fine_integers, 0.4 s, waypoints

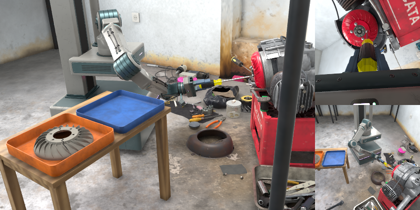R 566 -13 336, 98 13 18, 9 49 -87, 31. Base. Camera 745 -1589 952, -25 87 -42, 97 25 -6
56573,-1298,33597,-8174,11829,-7830,3078,0,0,0

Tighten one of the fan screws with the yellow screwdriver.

56099,-1483,33619,-6704,12393,-6127,2106,-2,0,-6
